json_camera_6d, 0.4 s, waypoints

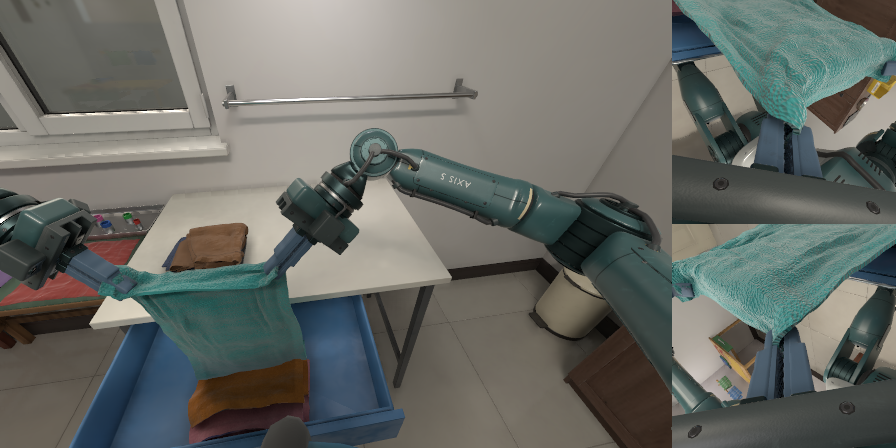R -87 62 382, -66 75 9, 66 52 54, 3. L -289 86 357, 73 63 27, 68 -64 -36, 3. Base. Camera 1337, 0 -80 -60
{"right": {"position": [-0.087, 0.062, 0.382], "rotation": [-0.356, -0.411, 0.839, 0.663, 0.522, 0.537], "gripper": 0.003}, "left": {"position": [-0.289, 0.086, 0.357], "rotation": [0.052, -0.442, 0.896, 0.681, -0.640, -0.355], "gripper": 0.003}, "base": [0.000, 0.000, 0.000]}

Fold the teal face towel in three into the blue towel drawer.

{"right": {"position": [-0.080, 0.103, 0.367], "rotation": [-0.355, -0.410, 0.840, 0.664, 0.521, 0.536], "gripper": 0.002}, "left": {"position": [-0.284, 0.126, 0.342], "rotation": [0.051, -0.440, 0.896, 0.682, -0.640, -0.353], "gripper": 0.002}, "base": [0.000, 0.000, 0.000]}
